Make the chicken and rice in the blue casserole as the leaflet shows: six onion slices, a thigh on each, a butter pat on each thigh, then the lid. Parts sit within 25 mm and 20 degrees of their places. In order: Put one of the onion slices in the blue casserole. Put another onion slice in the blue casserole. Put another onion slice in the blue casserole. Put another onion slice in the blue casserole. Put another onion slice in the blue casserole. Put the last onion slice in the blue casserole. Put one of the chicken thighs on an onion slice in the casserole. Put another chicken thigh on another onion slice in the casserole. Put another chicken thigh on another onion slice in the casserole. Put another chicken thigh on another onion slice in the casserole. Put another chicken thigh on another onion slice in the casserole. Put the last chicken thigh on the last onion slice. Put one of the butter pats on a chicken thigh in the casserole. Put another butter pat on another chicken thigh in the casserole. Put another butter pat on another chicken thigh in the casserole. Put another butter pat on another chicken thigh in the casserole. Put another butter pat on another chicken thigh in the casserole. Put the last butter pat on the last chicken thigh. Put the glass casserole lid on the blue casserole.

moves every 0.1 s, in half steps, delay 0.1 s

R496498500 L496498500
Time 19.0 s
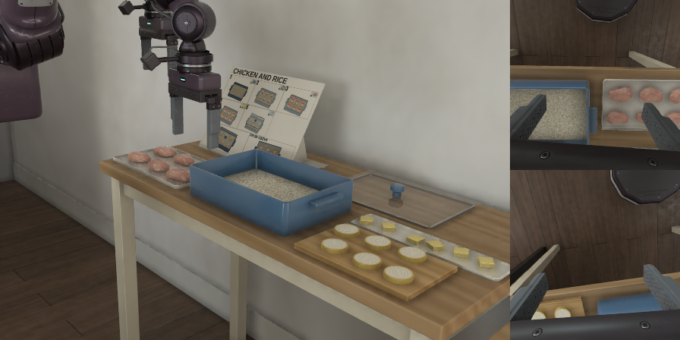C518 R473577517500600500438500579110e428482461 L443560607500600500438500579110e364464617

R496492500 L496494500
R498480500e504482502 L496482500e504484500
R498468500e506468502 L496470500e506470500
R496470500e506468502 L496470500e506470500
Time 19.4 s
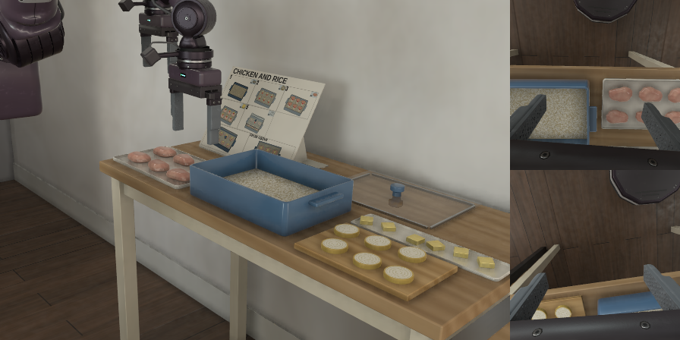C518 R473574517500600500438500579110e427480461 L443557607500600500438500579110e364463617

R494482500e506482502 L496482500e506484500
R496494500
hold
R498498500
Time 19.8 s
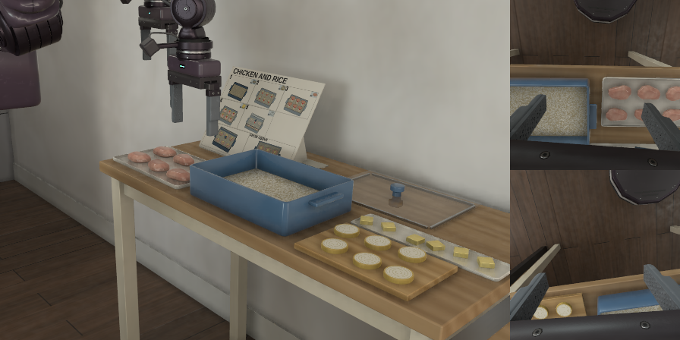C518 R473571517500600500438500579110e428476461 L443554607499600500438500579110e365458617

hold
hold
B502498500
B507492501
B515485503
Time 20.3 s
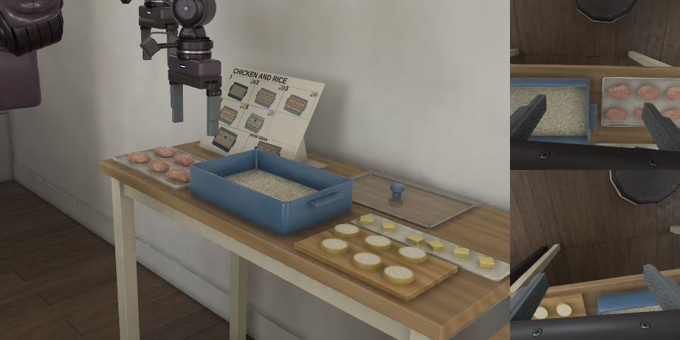C518 R473571517500600500438500579110e428476461 L443553607500600500438500579110e365458617

B522478505
B529471506
B534465507
B539461507
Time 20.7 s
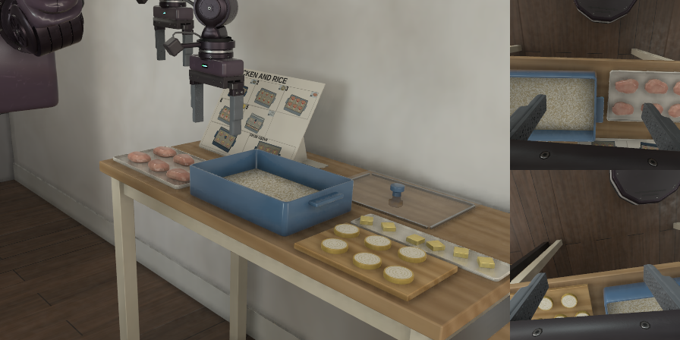C518 R486570517500600500437500578110e443476461 L455553607500600500437500578110e377458615

B542458508
B545455509
B546454509
B546454509
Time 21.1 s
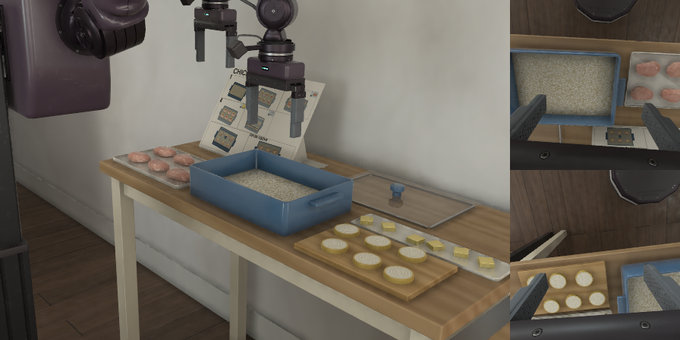C518 R514571517500600500435500576110e471476460 L481554606500600500435500576110e402458613

B544455509
B542458508
B539461507
B534465507
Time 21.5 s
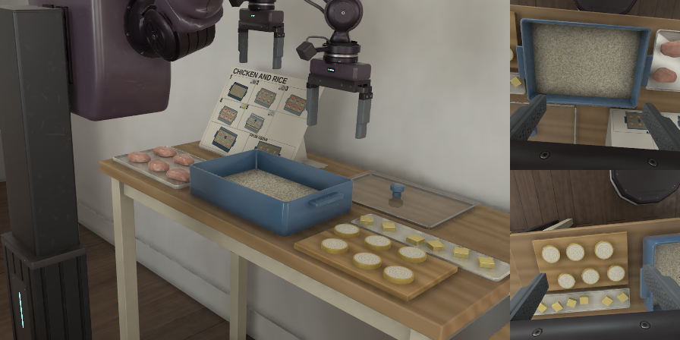C518 R543571518499600500433500574110e501476460 L508554606499600500433500575110e428458611

B529471506
B523477504
B516484503
B508491502
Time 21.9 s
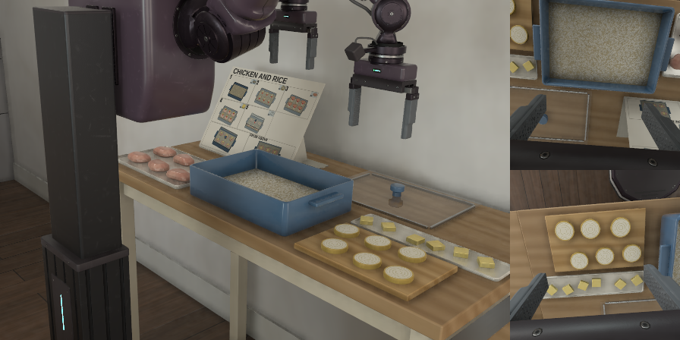C518 R562571519499600500432500573110e521476460 L525554607499600500432500573110e445458610

hold
hold
hold
hold
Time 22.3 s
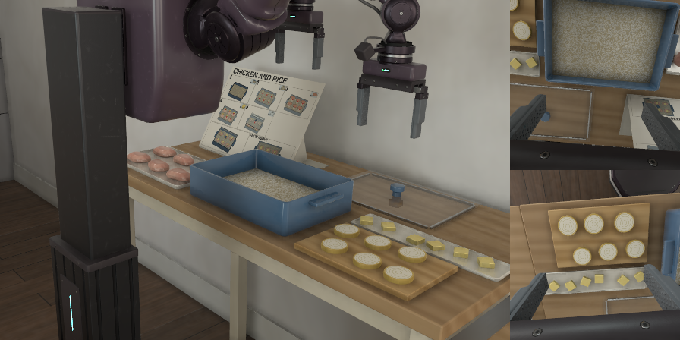C518 R564571519500600500432500573110e524476460 L527553607500600500432500573110e447458610

hold
hold
hold
hold
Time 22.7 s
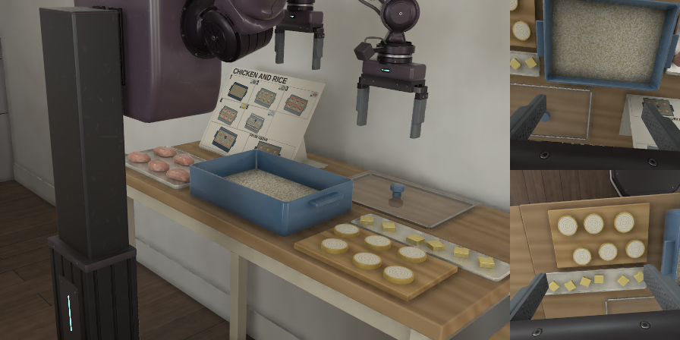C518 R565571519500600500432500573110e525476460 L528554607499600500432500573110e448458610

hold
hold
hold
L500500502500496500500
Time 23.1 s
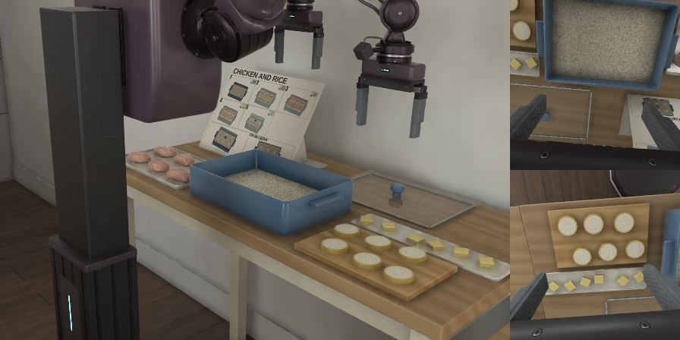C518 R565571519500600500432500573110e524476460 L527553607500600500432500573110e448458610

L498500506498490498500
L497500510496482496500
L495500514494474494500
L493500519493466492500
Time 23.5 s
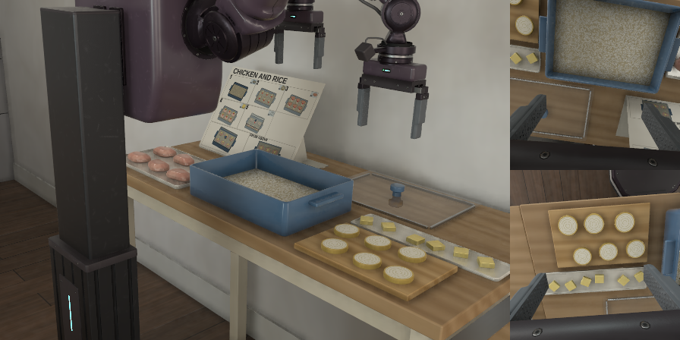C518 R565571519500600500432500573110e524476460 L528554608501600498426502567110e447459612

L494502523491458493500
L494502529490452495500
L492506533488444495500
L489508539485436493500
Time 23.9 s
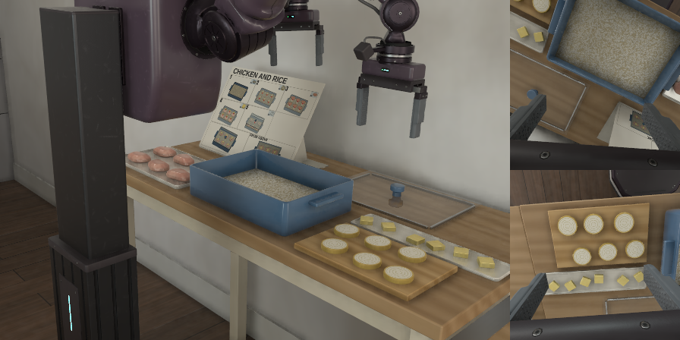C518 R565571519500600500432500573110e524476460 L527554613507600493409509541110e444461621

L485512543484432495500
L480516550484426497500e469536569
L474520556482420497500e463542571
L470524558480414500500e457546567
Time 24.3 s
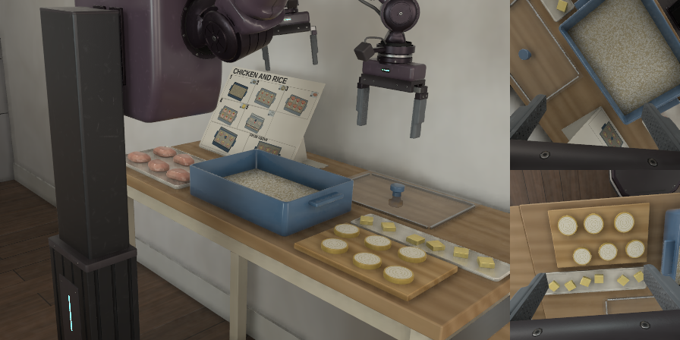C518 R565571519500600500432500573110e524476460 L525557623516598487402514487110e437467636

L464530561478410504500e455552564
L457536565478408504500e450558560
L449540566476406506500e444560554
L439546565477402508500e439564549
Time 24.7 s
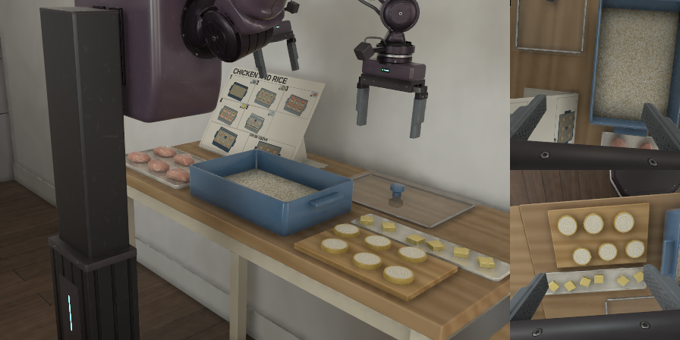C518 R565571519500600500432500573110e524476460 L518564637524596485433506426110e425478650

L431552565477402510500e437568541
L424556562477402512500e434568533
L418558556477402514500e434566523
L412558551479402514500e431564513
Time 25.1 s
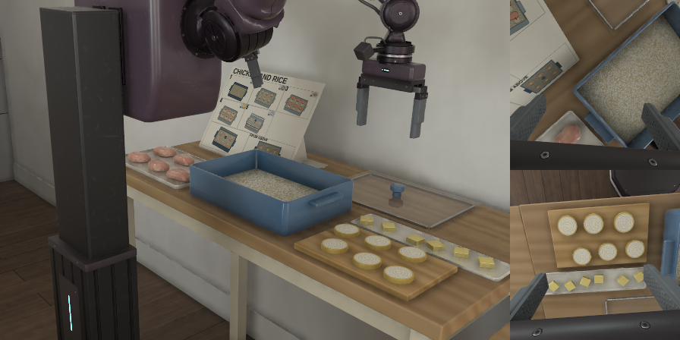C518 R565571519500600500432500573110e524476460 L503576651528595488503486401110e410493660

L405560545481404515500e430566507
L401558538483408515500e432562499
L398556532485412517500e433552491
R498500498 L398552526487416517500e437546485
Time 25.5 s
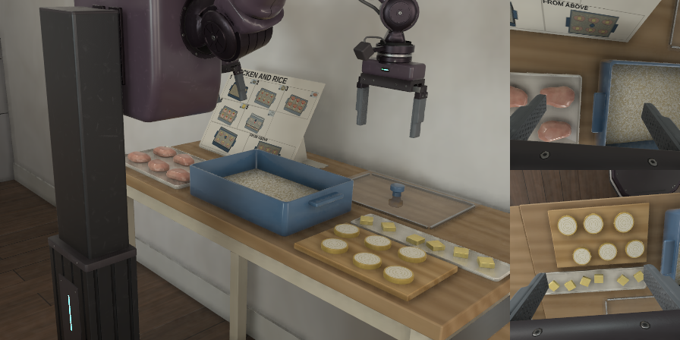C518 R565571520500600500432500573110e524476460 L482589662524597492571477433110e393508661

L399548518491420517500e438542481
L401544511493426517500e446538478
L404540505493432515500e452536474
L410534503495436514500
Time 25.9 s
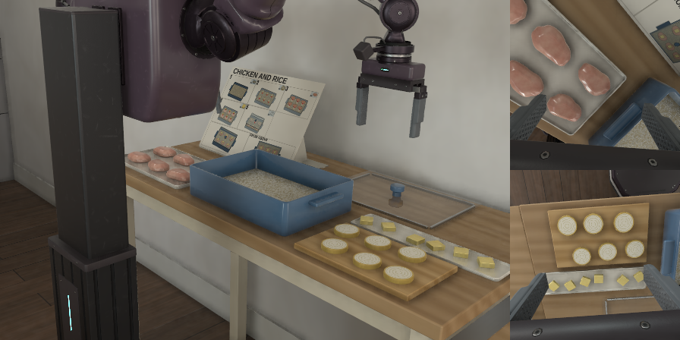C518 R565571520500600500432500573110e525476460 L463599666517599497597483483110e378518656

L418528498497444514500
L427524495499452512500
L437520495501458510500
L447514494501466510500
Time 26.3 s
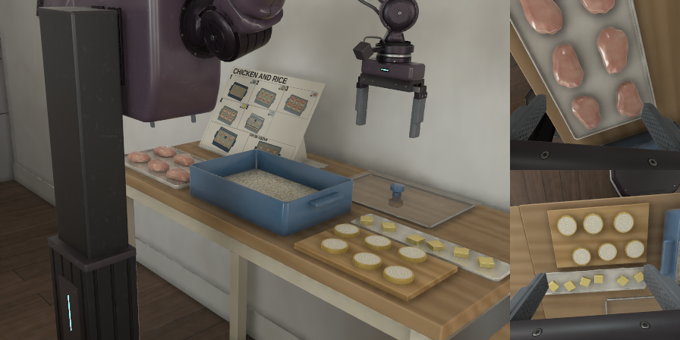C518 R565571520500600500432500573110e525476460 L441608667506600499594495533110e368524650

L460510495501474508500
L471506494500482506500
L484502497500490502500
L494500498
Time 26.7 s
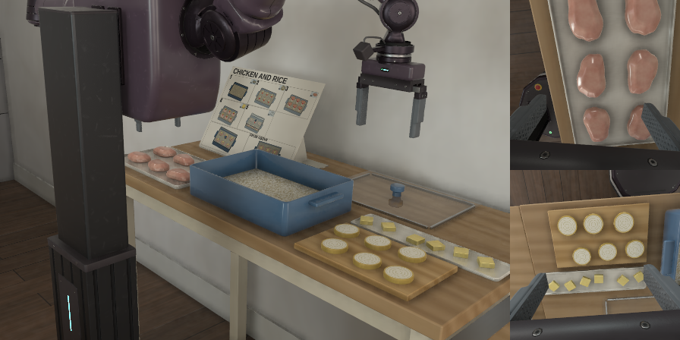C518 R565571520500600500432500573110e525476460 L432610666500600500585500553110e364525646

hold
hold
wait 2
L498498496
hold
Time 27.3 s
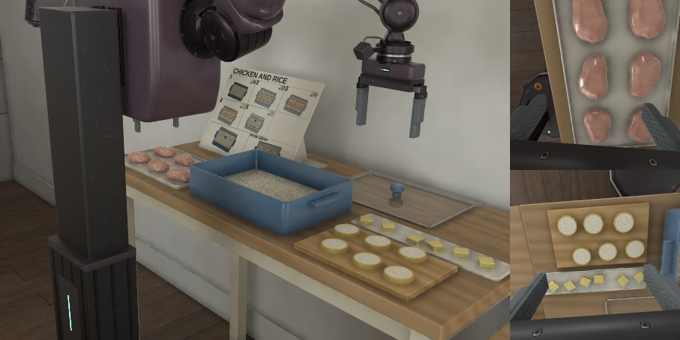C518 R565571520500600500432500573110e525476460 L431610666500600500584500554110e363526645

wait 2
L500498498
R500502496
R500504496504498500500
R500508496506496502500e503520484
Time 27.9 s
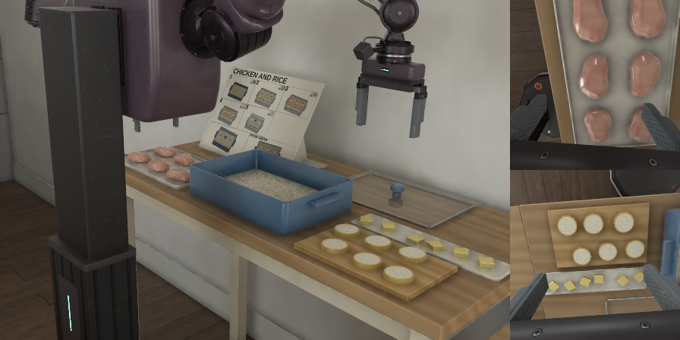C518 R565571519500600500432500573110e525476460 L431610666500600500584500554110e363526645

R502512494508492501500e506528479
R502518494510490501500e506534475
R500522496512488503500e506540473
R498528500514486503500e508548473
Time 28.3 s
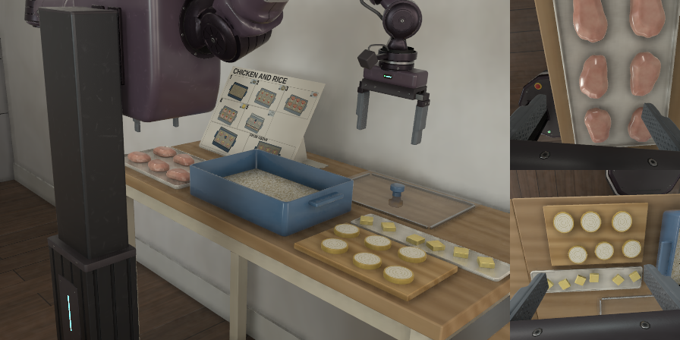C518 R565574519499600506428495569110e525482455 L431610666500600500584500554110e363526645

R496534506514482503500e514556473
R491538513514476503500e520566476
R487544519516472503500e521568480
R484546529516468501500e525570486
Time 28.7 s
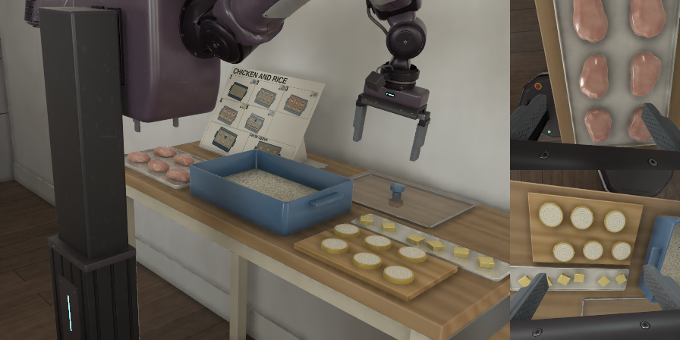C518 R564581521494598517419486557110e527494449 L431610666500600500584500554110e363526645

R481546538516462501500e532574494
R475546544514458499500e536574503
R472546550514454497500e539570513
R470544556514450495500e544566525
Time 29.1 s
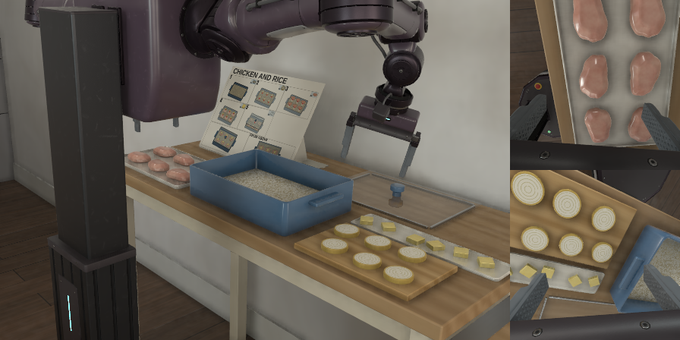C518 R560592529487596526407479529110e534510448 L432610666500600500584500554110e363526645

R468540557510446493500e551556532
R468536553507442489500e551542542
R470532548505440488500e548536547
R473528544503440486500e548526551 Le502498504
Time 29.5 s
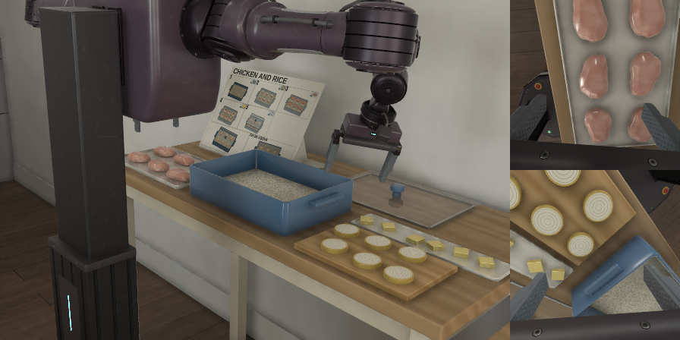C518 R554602542480594526402484486110e544522455 L432610666500600500584500554110e363526645

R479526536501442484500e544514555 Le502498504
R488520529499444482500
R493516519497446482500e538500551
R499514512495448482500e534480552 Le502504504
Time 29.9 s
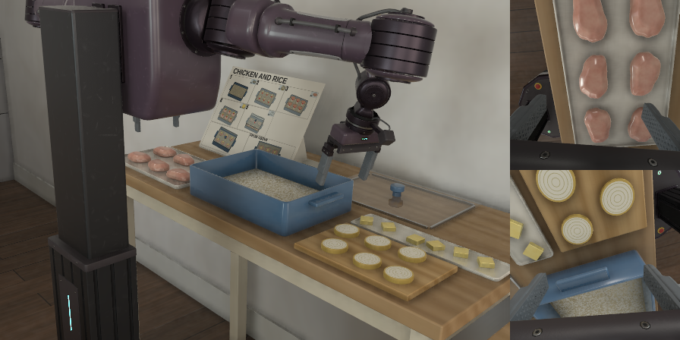C518 R550607550482597518417495444110e554526466 L432610666500600500584500554110e363526645

R509508507493452481500e530476550
R512506501493458483500e523478544 Le500500504
R514506497493464484500e517476535
R516502495493470486500e513478535
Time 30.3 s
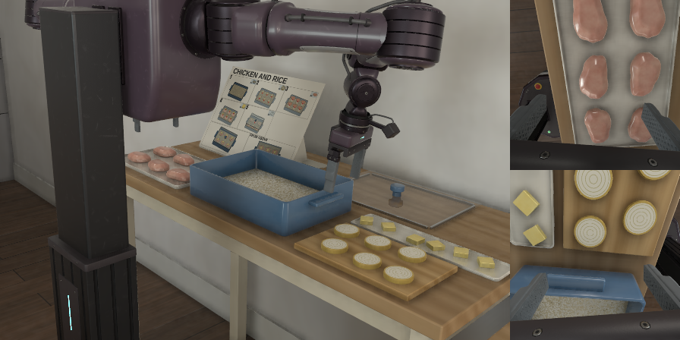C518 R551610553490599507443501418110e560522476 L431610666500600500584500554110e363527645

R516500495493476488500e510484531
R512500495493482490500e510488521
R508498495495488492500e505492520
R504498496e501494510 Le504496506
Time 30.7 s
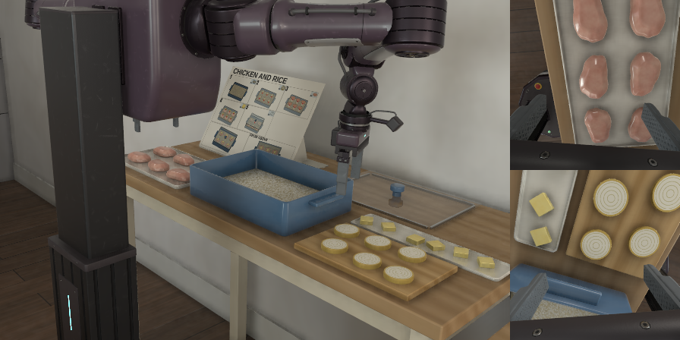C518 R555610552498600501461500408110e562518482 L431610666500600500584500554110e363526645

hold
R500498498
hold
hold
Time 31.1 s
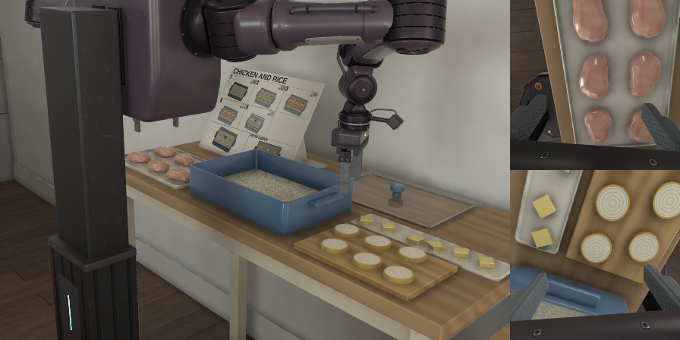C518 R555610552500600500463500407110e562517483 L431610666500600500584500554110e363526645

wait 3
R498498496
hold
hold
R500510496500500500464
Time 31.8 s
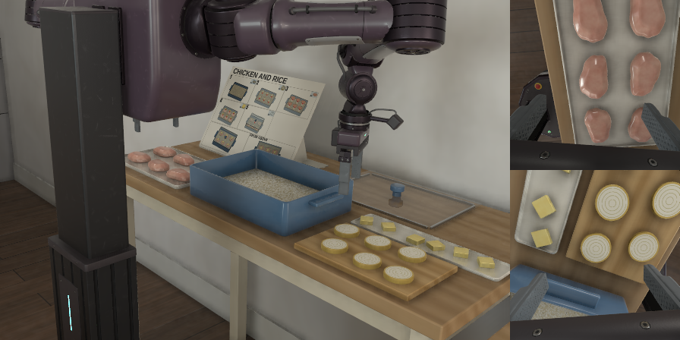C518 R555610552500600500463500407110e562517483 L431610666500600500584500554110e363526645

R500524496
R498542496
R498556496
R500556496
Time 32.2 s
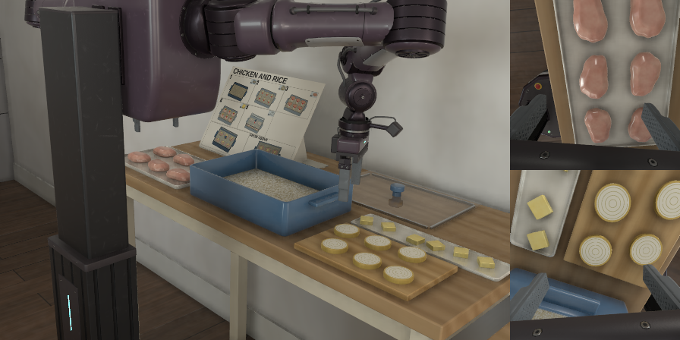C518 R555616551500600500463500407102e563519484 L431610666500600500584500554110e363526645

R500548496
R498532496
R498518498
R500508498
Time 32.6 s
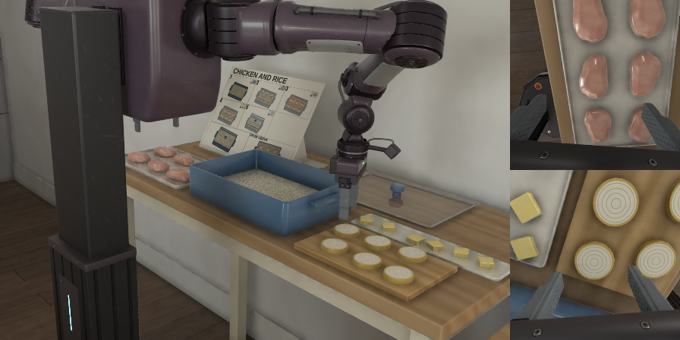C518 R555626551500600500463500407074e563523486 L432610666500600500584500554110e363526645

hold
hold
R498512498
R498528498
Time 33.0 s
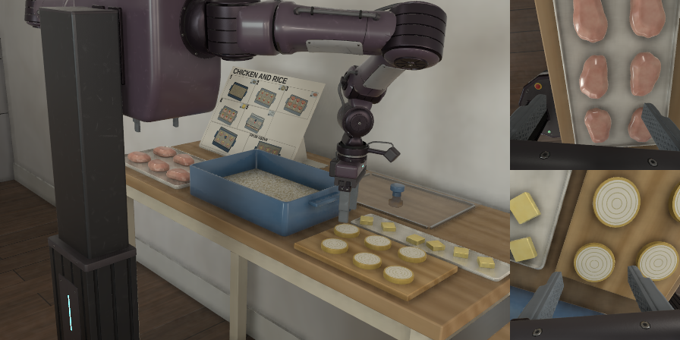C518 R555628551500600500463500407074e563523486 L431610666500600500584500554110e363526645

R500538498e507506519
R500540498
R500528498
R500516498500500500479
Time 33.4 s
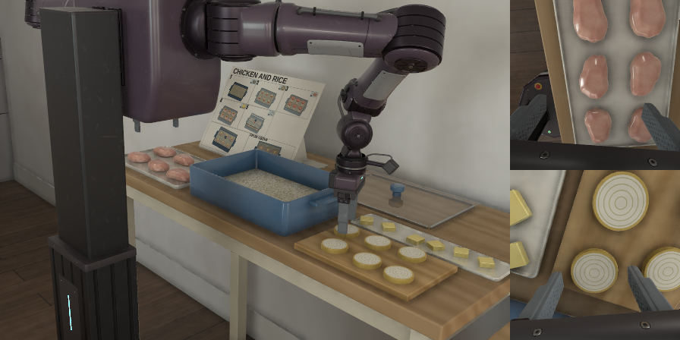C518 R555635551500600500463500407074e564525490 L431610666500600500584500554110e363526645

R500508498
R498504498
hold
hold
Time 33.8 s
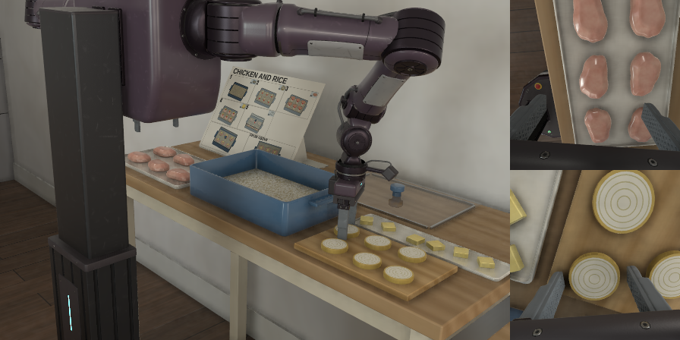C518 R555638551500600500463500407064e565526491 L431610666500600500584500554110e363526645

hold
hold
hold
R500482498
R498460498
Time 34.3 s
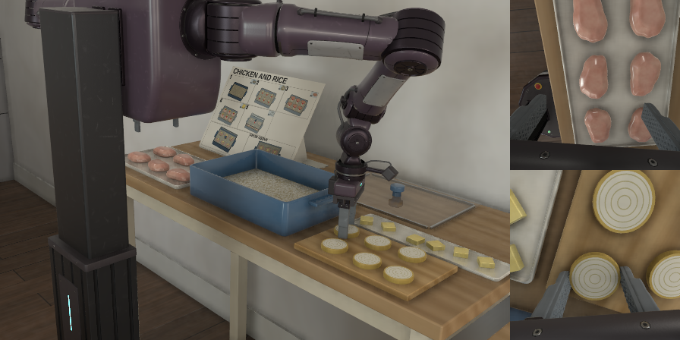C518 R555638551500600499463499407056e565526491 L431610666500600500584500554110e363526645

R494432502
R491414513
R480420530500500500500
R468438549
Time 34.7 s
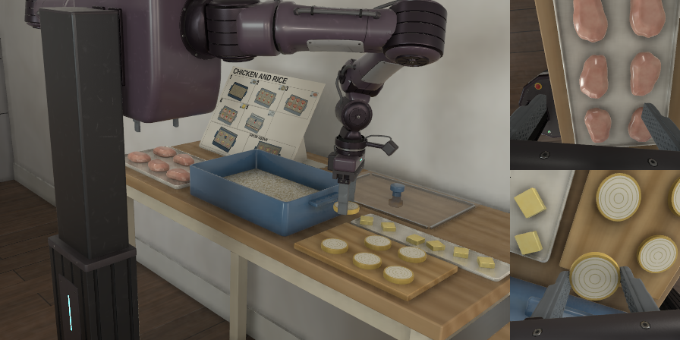C518 R554624552500600500463500407056e564522487 L431610666500600500584500554110e363526645

R455466570e516480585
R446488584e514488609
R443498591e507498616
R441500591e498500612
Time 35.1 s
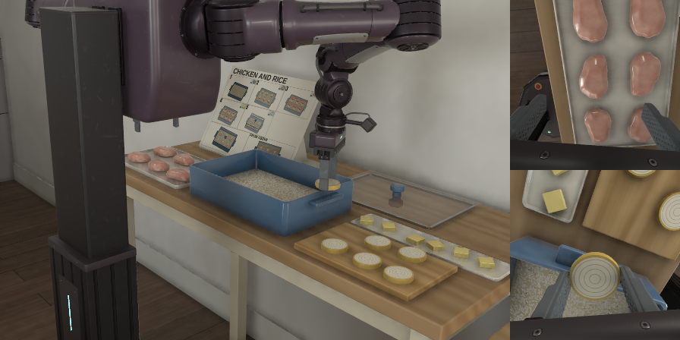C518 R543616570500600499463499407056e567518503 L432610666500600500584500554110e363526645

R440498589
R440498587
R442498587
R444500586
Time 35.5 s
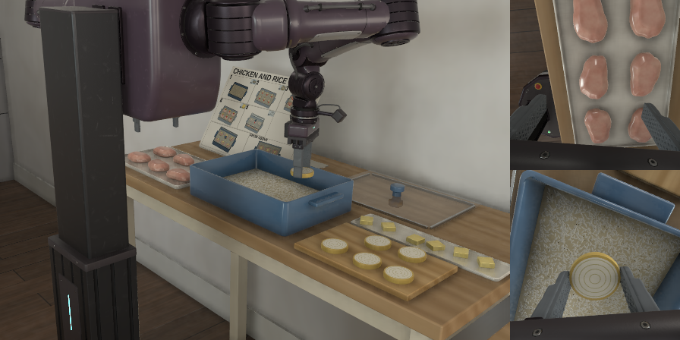C518 R530616590500600499463499407056e564519528 L431610666500600500584500554110e363526645

R442500589e453492600
R442502589e443482599
R444504586e437498591
R444510584e436516581
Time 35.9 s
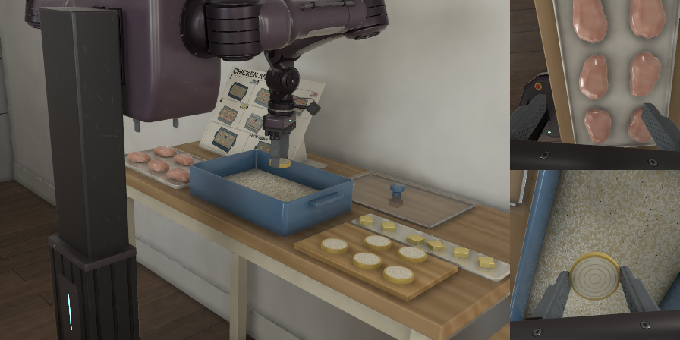C518 R518617611500600499463499407056e554518551 L431610666500600500584500554110e363526645

R448522580e433528573
R453532574e429530568 Le507492508
R462544555e436534555
R475550538
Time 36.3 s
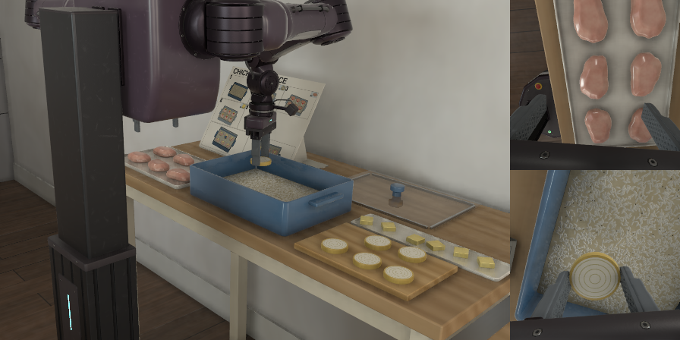C518 R506623629500600499463499407056e539523567 L431610666500600500584500554110e363526645

R487550519
R496540506
R500526498
R502514496502500500518
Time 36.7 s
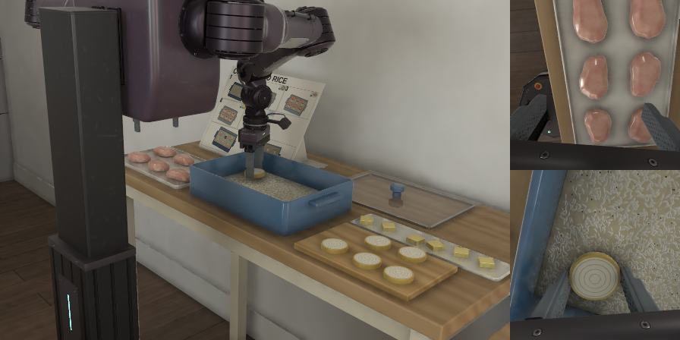C518 R503633633500600500463500407056e531530572 L431610666500600500584500554110e363526645

R502506496
R500502496
hold
hold
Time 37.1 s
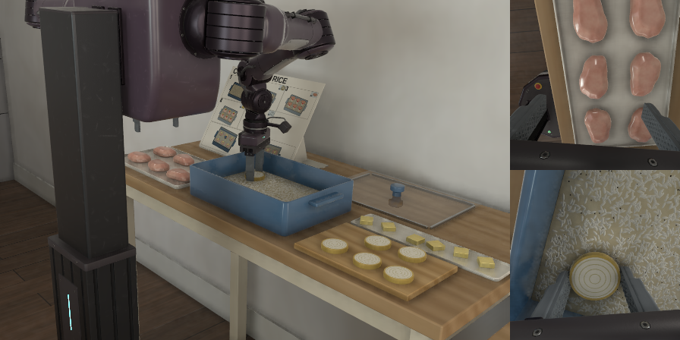C518 R504635633500600500463500407058e531531572 L431610666500600500584500554110e363526645

hold
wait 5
R502498496
hold
hold
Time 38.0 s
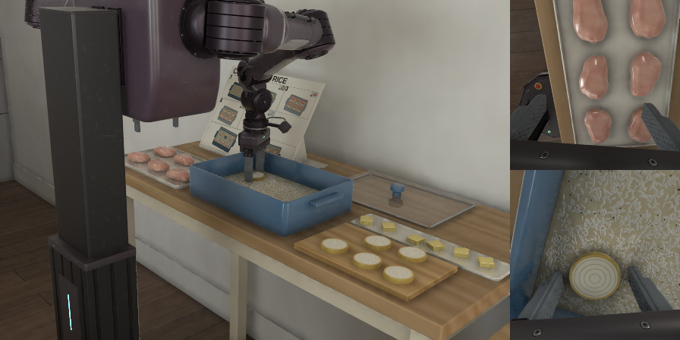C518 R504635633500600500463500407074e531531572 L431610666500600500584500554110e363526645

hold
R500482496
R501462492
R508442475
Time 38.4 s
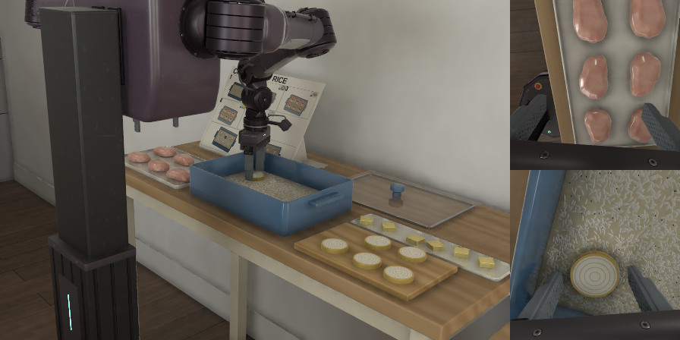C518 R504632633500600501463500407074e532530572 L431610666500600500584500554110e363526645

R516432453
R529442428
R537460411e566466439
R541476401498500500500e559462435
